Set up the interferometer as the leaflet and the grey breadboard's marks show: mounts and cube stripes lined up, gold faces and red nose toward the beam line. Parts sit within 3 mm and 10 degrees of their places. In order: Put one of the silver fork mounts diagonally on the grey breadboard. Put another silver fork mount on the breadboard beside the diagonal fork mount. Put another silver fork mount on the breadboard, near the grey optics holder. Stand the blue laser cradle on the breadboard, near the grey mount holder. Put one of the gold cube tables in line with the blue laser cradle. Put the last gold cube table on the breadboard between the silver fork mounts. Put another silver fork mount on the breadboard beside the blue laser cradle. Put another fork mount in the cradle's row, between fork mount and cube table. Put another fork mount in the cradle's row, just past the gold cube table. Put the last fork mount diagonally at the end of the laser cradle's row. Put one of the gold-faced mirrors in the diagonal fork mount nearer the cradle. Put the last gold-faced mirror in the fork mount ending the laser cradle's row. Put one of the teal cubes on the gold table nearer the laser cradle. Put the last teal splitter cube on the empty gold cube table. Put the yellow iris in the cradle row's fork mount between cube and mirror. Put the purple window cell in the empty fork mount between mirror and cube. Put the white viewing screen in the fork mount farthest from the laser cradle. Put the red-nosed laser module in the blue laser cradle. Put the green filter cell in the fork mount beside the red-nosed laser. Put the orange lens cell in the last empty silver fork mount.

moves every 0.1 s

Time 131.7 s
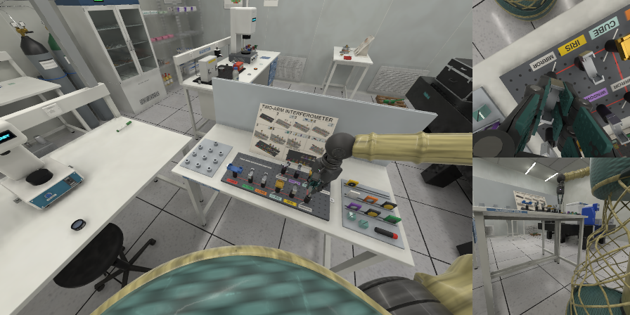C545 R581640347500600500464500593016e670535281

R500519500e498505509
R499521500e498506510
R499519500e497503510
R500513499e497502507
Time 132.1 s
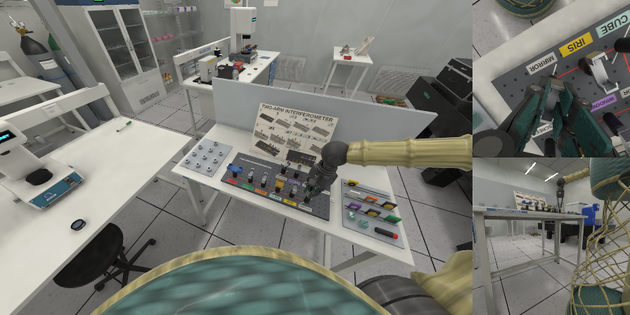C545 R581648348500600500464500593016e669536286

R499508499e499503504
Re500503502
hold
hold
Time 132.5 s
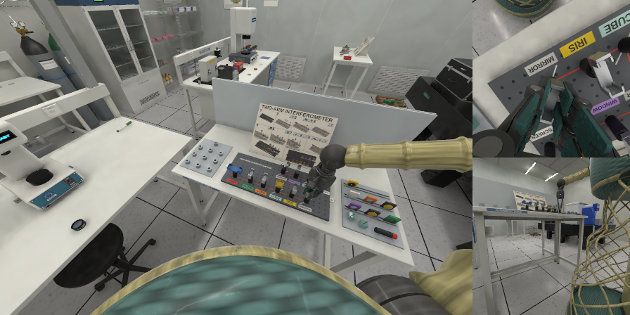C545 R581651347500600500464500593016e669537287

hold
R500501500500500500516
hold
hold
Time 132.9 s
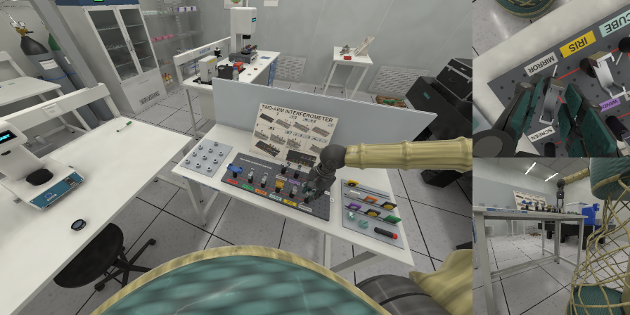C545 R581651347500600500464500593032e669537287

hold
R499497500
R499493500
R499487499
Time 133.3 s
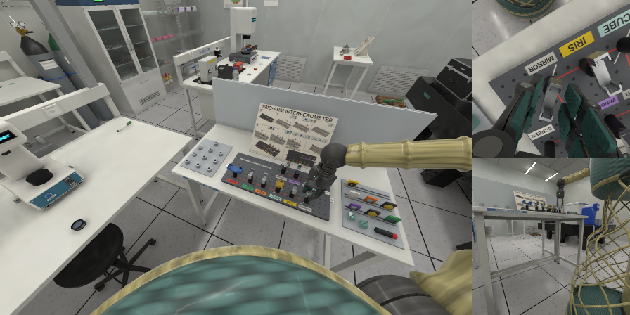C545 R581649347500600500464500593032e669537286

R499479499e503498489
R499476500e503498488
R500481500e501498492
R500488500e501498495
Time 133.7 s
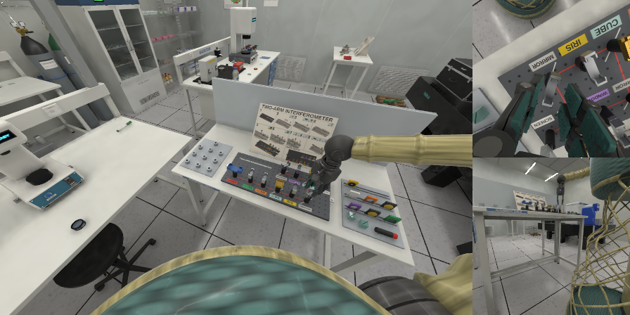C545 R581640348500600500464500593032e670536282

hold
hold
hold
hold
B500500497
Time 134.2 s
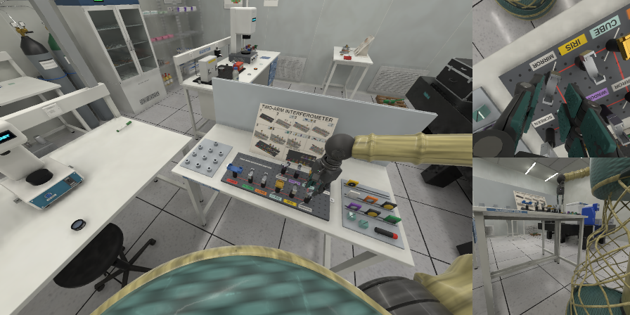C545 R581640347500600500464500593032e670535281

B500500488
B500500473
B500500457
R501499498 B500500444
